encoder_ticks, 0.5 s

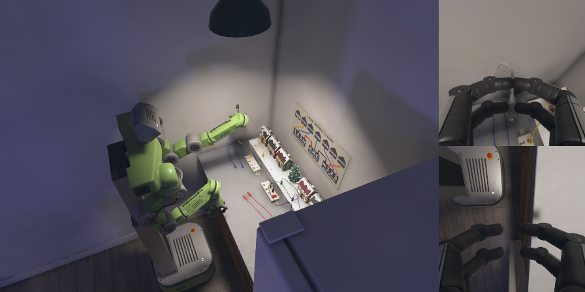R joints -11 -65 76 100 57 -144 68, 292 -158 49, 0 0 -100, 100 0 0, 20, tips 19 -18 131, 18 18 131, -18 19 131, -18 -19 131. L joints -12 20 83 16 79 129 -72, 629 284 332, 25 76 -60, 96 -30 2, 0, tips 19 6 131, 18 -5 131, -18 -11 130, -18 11 129. Torso joints 688. Base. Camera 77 -1041 1532, 21 67 -71, 93 -36 -7
1922,1310,2915,3182,2693,411,2822,20,19,-18,131,18,18,131,-18,19,131,-18,-19,131,1910,2270,2992,2235,2949,3512,1233,0,19,6,131,18,-5,131,-18,-11,130,-18,11,129,688,0,0,2048

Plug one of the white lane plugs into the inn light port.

1922,1307,2920,3182,2696,407,2825,20,19,-18,131,18,18,131,-18,19,131,-18,-19,130,1857,2342,2996,2287,2803,3464,1110,0,18,-13,114,18,23,105,-18,16,108,-18,-15,109,686,0,0,2048
